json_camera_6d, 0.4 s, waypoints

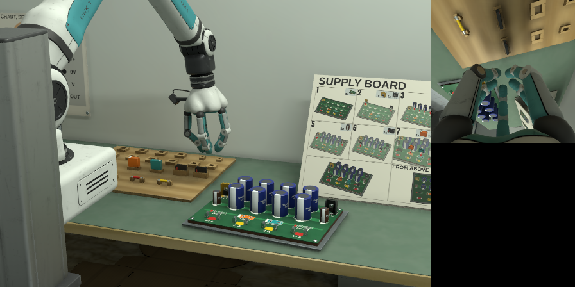R -11 6 1690, 13 96 24, 99 -12 -3, 23, tips 0 -20 147, 19 -6 147, 12 16 146, -12 16 146, -19 -6 147. Base. Camera 607, -1 -96 -30
{"arm": {"position": [-0.011, 0.006, 1.690], "rotation": [0.004, -0.245, 0.970, 0.992, -0.121, -0.035], "gripper": 0.023, "thumb": [0.000, -0.020, 0.147], "index": [0.019, -0.006, 0.147], "middle": [0.012, 0.016, 0.146], "ring": [-0.012, 0.016, 0.146], "little": [-0.019, -0.006, 0.147]}, "base": [0.000, 0.000, 0.000]}

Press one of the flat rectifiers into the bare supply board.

{"arm": {"position": [-0.038, 0.019, 1.725], "rotation": [-0.254, -0.198, 0.947, 0.957, -0.195, 0.216], "gripper": 0.024, "thumb": [0.000, -0.020, 0.147], "index": [0.018, -0.006, 0.146], "middle": [0.011, 0.016, 0.147], "ring": [-0.012, 0.016, 0.146], "little": [-0.019, -0.006, 0.147]}, "base": [0.000, 0.000, 0.000]}
